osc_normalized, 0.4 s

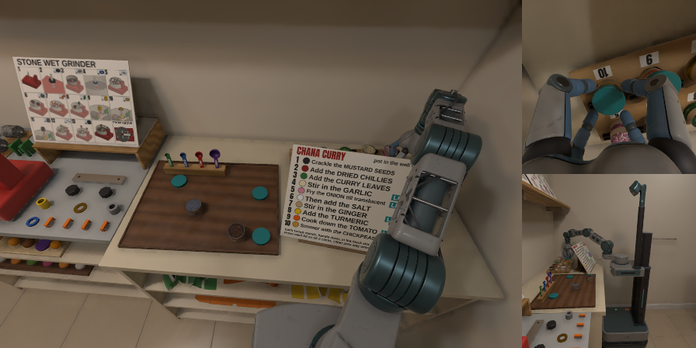R 673 -300 932, -1 0 -100, 83 55 -1, 65, tips 0 -42 157, 42 0 157, 0 42 157, -42 0 157. Base. Head 5 48. Camera 19 170 1565, 67 6 -74, 9 -100 0

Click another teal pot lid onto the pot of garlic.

[0.002, 0.025, 0.087, 0.000, 0.000, 0.007, 0.08, 0.000, 0.000, 0.000, 0.000, 0.000, 0.000, 0.000, 0.000, 0.000, 0.000, 0.000, 0.000, 0.000, 0.000, 0.000, 0.000, 0.000]
